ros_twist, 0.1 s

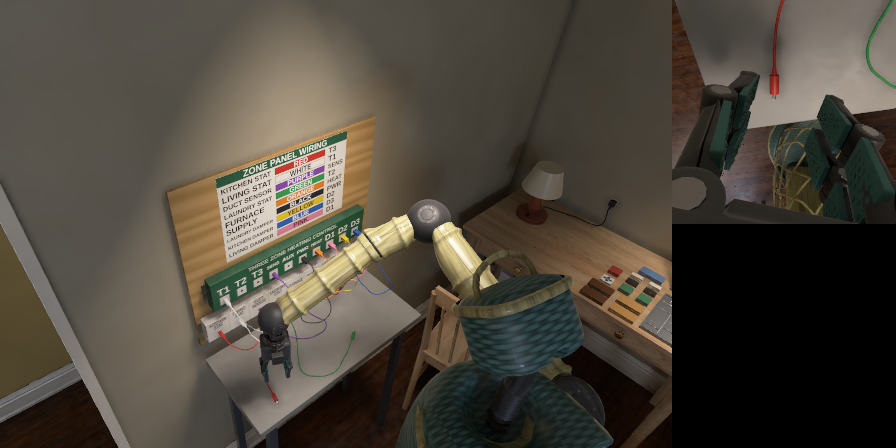R 545 298 135, -1 1 -100, -9 -100 -1, 50. Camera -235 454 1332, 72 -29 -63, -34 -94 5

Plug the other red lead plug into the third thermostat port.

twist: {linear: {x: 0.025, y: 0.031, z: -0.172}, angular: {x: -0.03, y: 0.02, z: 0.60}}
gripper: {position: 0.050}
